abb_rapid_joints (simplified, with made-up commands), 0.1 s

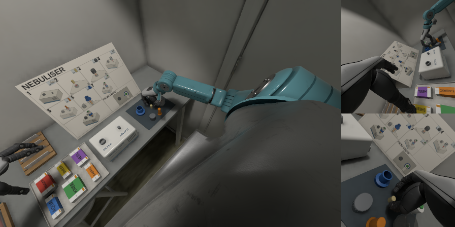R joints 17 42 -21 99 38 -58 10, 493 -312 37, 0 0 -100, 97 23 0, 26, tips 15 26 125, 24 67 125, 7 68 125. L joints 37 59 -43 122 64 -41 0, 457 161 197, 22 -26 -94, -61 71 -34, 96, tips 15 12 123, 21 -106 124, 4 -106 125. Torso joints 352. Base. Camera 102 -53 597, 39 -42 -82, -73 -68 0
T_ROB_R: MoveAbsJ [17.4,42.2,-21.0,99.2,37.7,-58.0,10.2], v10, fine, tool0;
T_ROB_R: g_MoveTo 25.9;
T_ROB_R: Set_thumb [15.1,26.4,124.5];
T_ROB_R: Set_index [23.7,66.8,125.3];
T_ROB_R: Set_middle [6.5,67.6,124.9];
T_ROB_L: MoveAbsJ [37.2,59.4,-42.8,122.5,64.5,-41.0,0.4], v10, fine, tool0;
T_ROB_L: g_MoveTo 96.0;
T_ROB_L: Set_thumb [15.2,12.0,123.1];
T_ROB_L: Set_index [21.2,-105.6,124.2];
T_ROB_L: Set_middle [4.1,-106.2,125.3];
Set_torso [351.5];
Set_base [0.0,0.0,0.0];

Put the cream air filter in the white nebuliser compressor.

T_ROB_R: MoveAbsJ [17.1,41.5,-21.4,97.5,37.2,-56.3,9.6], v80, fine, tool0;
T_ROB_R: g_MoveTo 26.1;
T_ROB_R: Set_thumb [14.6,25.8,124.1];
T_ROB_R: Set_index [23.6,67.0,125.3];
T_ROB_R: Set_middle [6.6,67.8,125.0];
T_ROB_L: MoveAbsJ [37.2,59.4,-42.8,122.4,64.5,-41.0,0.4], v10, fine, tool0;
